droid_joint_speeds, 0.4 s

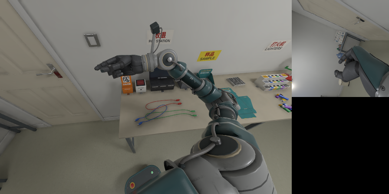R joints 37 57 -20 126 -62 42 -104, 421 -36 1357, -33 93 14, 89 36 -28, 13, tips 15 27 124, 15 66 126, 6 44 74, -10 40 66, -22 39 60. Torso joints 825. Base. Head -27 51. Camera 121 -39 1541, 56 -28 -78, -45 -89 0

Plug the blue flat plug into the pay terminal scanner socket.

[-0.45, 0.49, -0.31, 0.05, 1.05, -0.86, 0.78, 0.86, 0.000, 0.000, 0.000, 0.000, 0.000, 0.000, 0.000, 0.000, 0.000, 0.000, 0.000, 0.000, 0.000, 0.000, 0.000, -0.001, 0.000, 0.000, 0.000, 0.00, 0.00]
